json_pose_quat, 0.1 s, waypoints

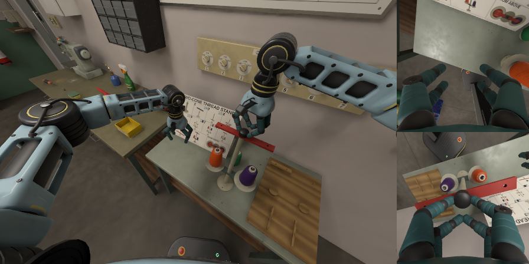R 451 -132 418, -1 0 -100, 71 71 -1, 23, tips 19 -20 130, 19 19 131, -19 6 126, -19 -6 126. L 540 129 248, 0 0 -100, -17 -98 0, 59, tips 19 37 131, 19 -38 131, -19 -37 131, -19 37 131. Base. Camera 135 6 731, 68 5 -74, 8 -100 0
{"right": {"position": [0.451, -0.132, 0.418], "rotation": [0.006, -0.382, -0.924, 0.001], "gripper": 0.023, "thumb": [0.019, -0.020, 0.130], "index": [0.019, 0.019, 0.131], "middle": [-0.019, 0.006, 0.126], "ring": [-0.019, -0.006, 0.126]}, "left": {"position": [0.540, 0.129, 0.248], "rotation": [0.002, 0.996, -0.087, -0.001], "gripper": 0.059, "thumb": [0.019, 0.037, 0.131], "index": [0.019, -0.038, 0.131], "middle": [-0.019, -0.037, 0.131], "ring": [-0.019, 0.037, 0.131]}, "base": [0.000, 0.000, 0.000]}

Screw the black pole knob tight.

{"right": {"position": [0.443, -0.136, 0.419], "rotation": [0.006, -0.590, -0.807, 0.000], "gripper": 0.009, "thumb": [0.019, -0.003, 0.124], "index": [0.019, -0.005, 0.120], "middle": [-0.019, -0.006, 0.121], "ring": [-0.019, 0.005, 0.121]}, "left": {"position": [0.540, 0.129, 0.247], "gripper": 0.058, "index": [0.019, -0.037, 0.131], "middle": [-0.019, -0.036, 0.130]}}
